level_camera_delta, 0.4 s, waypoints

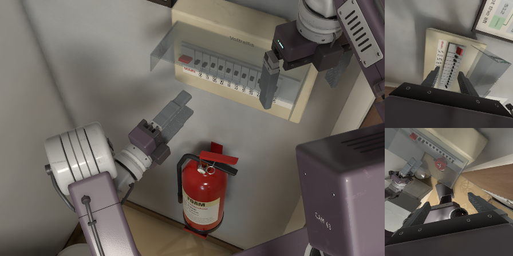R 172 625 460, 0 100 0, 93 0 36, 110. L -19 842 575, 63 -9 77, -6 -100 -7, 54. Camera 2241, 0 85 52, 100 0 0

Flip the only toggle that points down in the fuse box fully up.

R499500500500500500500 L485504469504511496556
